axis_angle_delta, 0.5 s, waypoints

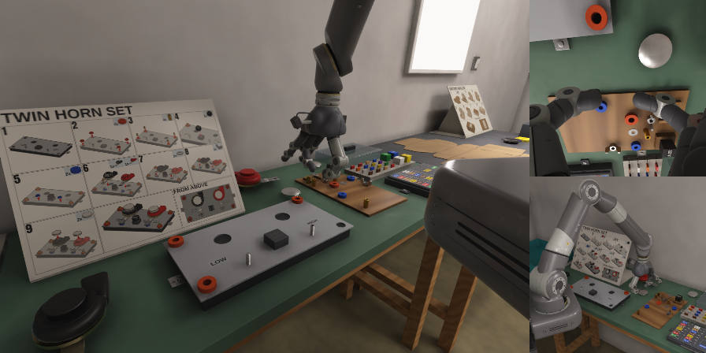R 548 164 80, -2 5 -100, 93 36 0, 36, tips 0 -31 158, 30 124 158, 0 28 160, -30 119 162. Camera -110 383 327, 93 -11 -36, -11 -99 0

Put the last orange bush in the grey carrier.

position: 3.8 -4.2 -0.1; rotation: 0.03 0.03 1.00 49.5; gripper: 3.6; thumb: 0.0 0.1 0.0; index: 0.0 0.0 0.0; middle: 0.0 0.0 0.0; ring: 0.0 0.6 -0.5
